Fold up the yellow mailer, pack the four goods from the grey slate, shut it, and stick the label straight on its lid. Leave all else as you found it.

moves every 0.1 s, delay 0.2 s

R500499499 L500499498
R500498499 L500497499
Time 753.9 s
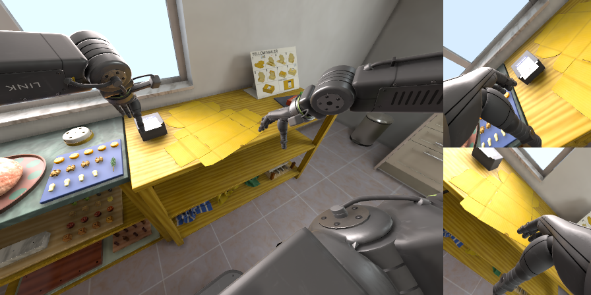C543 R537573338500600500451500587081t513490603i518589604m503590605r489590602l476588586e602508268 L437561342500600500549500413081t513510603i518411604m503410605r489410602l476412586e409511256 E470543

R500493498e500494501 L500493499e500495501
R500487498e500487501 L499487499e500488501
R499479498e499478501 L499480498e500480500
R499473498e500476501 L499473498e500475500
R499467499e500474500 L500467498e501472500
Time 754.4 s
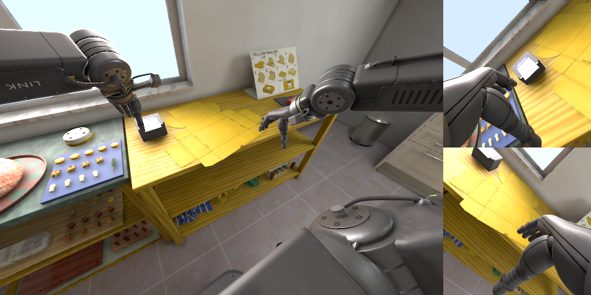C544 R537572338500600500451500587081t513490603i518589604m503590605r489590602l476588586e602508268 L437560342500600500549500413081t513510603i518411604m503410605r489410602l476412586e410511256 E470543

R500467499e501474500 L500467498e501472500
R500470499e500473500 L500470498e501473501
R500472499e500474501 L500473499e500474501
R500472499e500474501 L499473499e500474501
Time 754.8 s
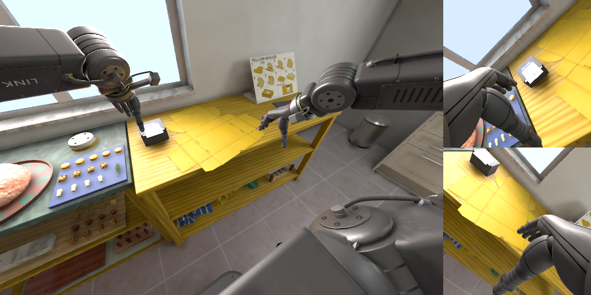C543 R537571338500600500451500587081t513490603i518589604m503590605r489590602l476588586e602508268 L437559342500600500549500413081t513510603i518411604m503410605r489410602l476412586e410511255 E470543

R500472498e500474501 L499472499e500474501
R500473498e500473501 L499473498e500474501
R500473498e500473501 L500473498e500474501
R499473498e499473502 L500474498e500474501
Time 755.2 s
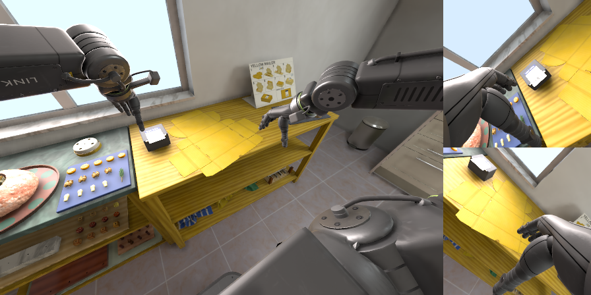C544 R537571338500600500451500587081t513490603i518589604m503590605r489590602l476588586e602509267 L437559342500600500549500413081t513510603i518411604m503410605r489410602l476412586e410511255 E470543

R499473499e500473502 L500473498e500474501
R499472499e500473501 L500472498e500473501
R500472499e500473501 L499472498e500473500
R500472498e500473501 L499473499e501473501
